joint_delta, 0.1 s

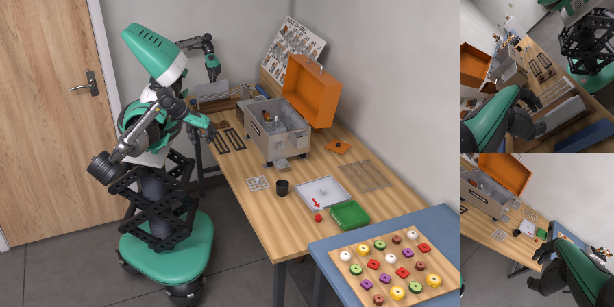R joints 99 106 -38 122 118 -95 7, 309 -366 399, 0 0 -100, 94 33 0, 34, tips 15 22 125, 24 71 125, 7 71 125, -10 40 66, -21 39 59. L joints 95 127 -85 88 129 -98 -100, 182 600 165, 1 1 -100, -43 90 0, 26, tips 15 -26 124, 23 -67 126, 6 -67 125, -10 -40 66, -22 -39 60. Torso joints 205. Base. Camera 596 -1640 1265, -12 81 -58, 99 12 -4

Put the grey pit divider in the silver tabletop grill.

R500501499500501500499500t500500500m500501500r500500500l500500500 L505499468501495525483499t500500500m500500500r500500500l501500500 B500500500
